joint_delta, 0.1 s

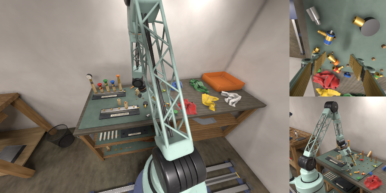R joints 28 38 134 -74 32 -13, 427 -403 88, -26 -43 -86, 84 -54 2, 82. Torso joints 149. Base. Head -45 41. Camera 39 150 766, 53 -53 -66, -71 -70 0

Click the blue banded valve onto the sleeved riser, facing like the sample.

R500500500500500500503 B500500500
